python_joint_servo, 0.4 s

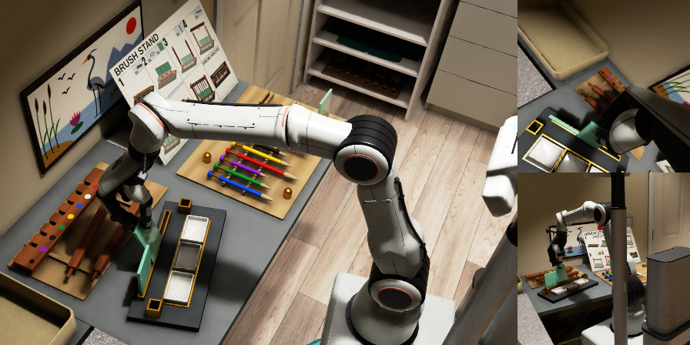R joints 2 16 88 -13 71 -29, 638 26 1033, -35 3 -94, 93 11 -34, 1, tips 21 55 176, 33 77 178, 9 78 178, -15 61 79, -31 60 72. Torso joints 461. Base. Camera 221 838 2159, 13 -67 -73, -96 -26 7
arm.servo_j([0.034, 0.279, 1.528, -0.224, 1.233, -0.504])
arm.gripper.move(0.001)
arm.move_thumb(0.021, 0.055, 0.176)
arm.move_index(0.033, 0.077, 0.178)
arm.move_middle(0.009, 0.078, 0.178)
arm.move_ring(-0.015, 0.061, 0.079)
arm.move_little(-0.031, 0.060, 0.072)
torso.move(0.461)
base.move(0.000, 0.000, 0.000)

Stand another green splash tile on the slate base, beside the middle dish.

arm.servo_j([0.031, 0.297, 1.520, -0.228, 1.228, -0.498])
arm.gripper.move(0.000)
arm.move_thumb(0.024, 0.082, 0.166)
arm.move_index(0.030, 0.062, 0.172)
arm.move_middle(0.007, 0.064, 0.171)
arm.move_ring(-0.015, 0.062, 0.079)
arm.move_little(-0.031, 0.059, 0.072)
